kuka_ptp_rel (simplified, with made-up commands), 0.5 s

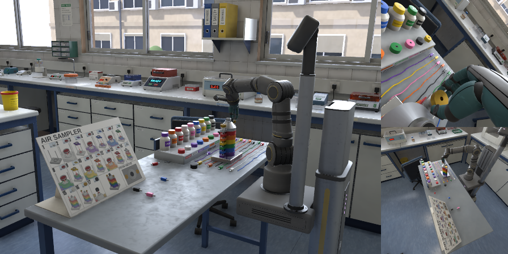R joints 48 -3 23 102 -33 65 70, 390 -234 196, 0 2 -100, 10 -99 -1, 21, tips 12 22 105, 18 56 106, 3 56 105. Torso joints 437. Base. Camera -365 1462 606, 50 -83 -24, -86 -52 1

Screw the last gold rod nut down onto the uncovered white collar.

PTP_REL {A1 -8.34, A2 21.23, A3 -2.52, A4 -25.47, A5 -1.62, A6 35.58, A7 41.39}
GRIP(6.9)
